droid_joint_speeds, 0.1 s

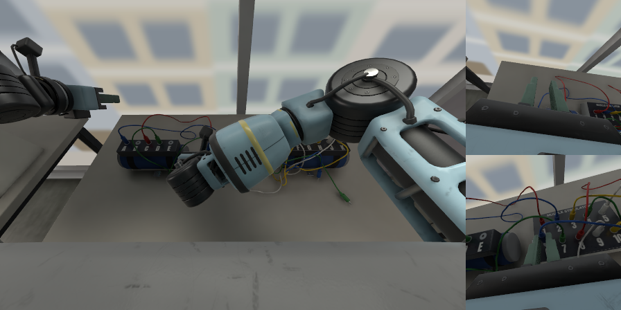R joints 121 -5 -112 107 40 -92 -59, 483 77 909, 80 0 -60, 0 -100 0, 12. L joints 146 75 -118 124 52 -50 -120, 567 345 1047, 81 -8 -58, -9 -100 0, 25. Torso joints 408. Base. Head 0 54. Camera 186 0 1304, 59 0 -81, 0 -100 0

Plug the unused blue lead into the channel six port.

[-0.03, 0.00, -0.01, 0.00, -0.03, 0.00, 0.01, 1.00, 0.00, -0.01, 0.00, 0.00, 0.00, -0.01, 0.01, 0.77, 0.000, 0.000, 0.000, 0.00, 0.00, 0.00]
